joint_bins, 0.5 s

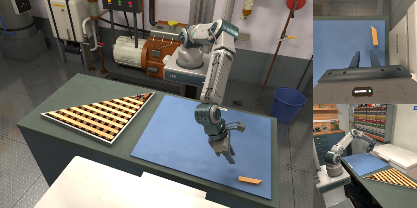R joints -34 61 -31 68 66 67 68, 663 317 78, -6 52 -85, 99 11 0, 30. Torso joints 513. Base. Camera 1286 243 791, -73 -27 -63, -35 94 0

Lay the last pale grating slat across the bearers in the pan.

135 168 135 45 123 140 170 69 128 128 128 128
